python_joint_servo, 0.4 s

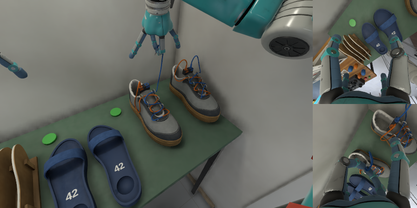R joints 34 32 -22 92 31 -102 -137, 518 -323 248, 22 -13 -97, -94 25 -24, 1, tips 0 -7 111, 76 0 122, 0 8 111, -83 0 119. L joints 74 30 -69 84 -101 89 -23, 479 88 312, 0 0 -100, 0 -100 0, 126, tips 0 73 123, 73 0 123, 0 -73 123, -73 0 123. Torso joints 665. Base. Head -36 44. Camera 142 -48 463, 58 -42 -70, -59 -81 0
right.servo_j([0.585, 0.565, -0.379, 1.607, 0.533, -1.783, -2.392])
right.gripper.move(0.001)
right.move_thumb(0.000, -0.007, 0.111)
right.move_index(0.076, 0.000, 0.122)
right.move_middle(0.000, 0.008, 0.111)
right.move_ring(-0.083, 0.000, 0.119)
left.servo_j([1.286, 0.524, -1.204, 1.473, -1.767, 1.556, -0.401])
left.gripper.move(0.126)
left.move_thumb(0.000, 0.073, 0.123)
left.move_index(0.073, 0.000, 0.123)
left.move_middle(0.000, -0.073, 0.123)
left.move_ring(-0.073, 0.000, 0.123)
torso.move(0.665)
base.move(0.000, 0.000, 0.000)
head.move(-0.629, 0.775)

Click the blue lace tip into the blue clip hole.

right.servo_j([0.692, 0.487, -0.532, 1.366, 0.532, -1.828, -2.527])
right.gripper.move(0.000)
right.move_thumb(0.000, 0.006, 0.100)
right.move_index(0.075, 0.000, 0.122)
right.move_middle(0.000, -0.012, 0.093)
right.move_ring(-0.085, 0.000, 0.118)
left.servo_j([1.286, 0.525, -1.203, 1.473, -1.766, 1.557, -0.401])
